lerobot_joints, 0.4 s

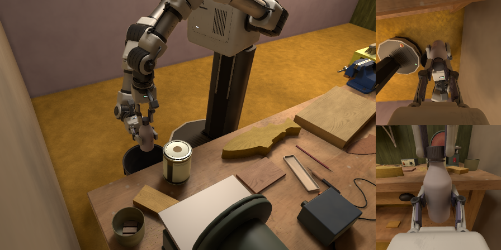R joints 81 -17 52 120 -78 23, 651 129 821, 27 96 9, 96 -28 0, 48. L joints 122 -15 74 11 -47 -110, 647 119 905, 0 -1 -100, 90 -43 0, 25. Torso joints 641. Camera 1127 682 1483, -61 -48 -63, -65 76 5
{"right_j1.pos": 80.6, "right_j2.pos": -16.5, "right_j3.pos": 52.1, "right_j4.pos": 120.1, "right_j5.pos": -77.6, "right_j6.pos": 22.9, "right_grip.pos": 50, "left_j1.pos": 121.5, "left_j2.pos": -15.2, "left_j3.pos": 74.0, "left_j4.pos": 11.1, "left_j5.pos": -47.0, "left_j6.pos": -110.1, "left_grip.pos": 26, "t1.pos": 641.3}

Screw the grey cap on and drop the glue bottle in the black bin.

{"right_j1.pos": 80.2, "right_j2.pos": -16.3, "right_j3.pos": 51.0, "right_j4.pos": 118.7, "right_j5.pos": -77.7, "right_j6.pos": 24.1, "right_grip.pos": 42, "left_j1.pos": 121.5, "left_j2.pos": -15.4, "left_j3.pos": 73.9, "left_j4.pos": 10.6, "left_j5.pos": -47.1, "left_j6.pos": -110.5, "left_grip.pos": 50, "t1.pos": 641.3}
